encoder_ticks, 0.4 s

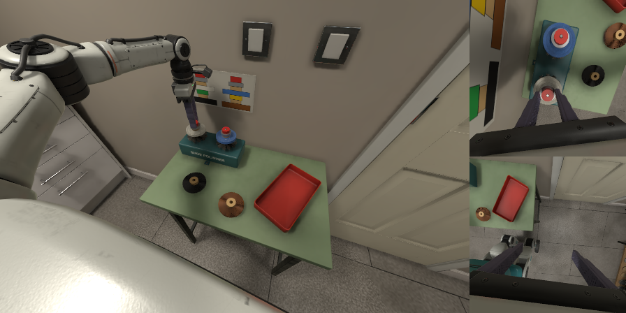R joints 143 67 -105 115 -56 112 -128, 320 -312 373, 0 0 -100, 0 -100 0, 128. L joints 101 42 -108 56 103 -85 -54, 586 393 162, 0 0 -100, -91 -41 0, 39. Torso joints 338. Base. Head 22 48. Camera 143 30 546, 62 25 -74, 38 -93 0
3674,2809,856,3358,1410,3319,593,128,3192,2531,818,2686,3217,1080,1434,39,338,0,0,2048,2301,2589

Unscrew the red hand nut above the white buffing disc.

3674,2809,856,3357,1410,3319,593,128,3176,2530,849,2678,3197,1065,857,39,338,0,0,2048,2300,2589
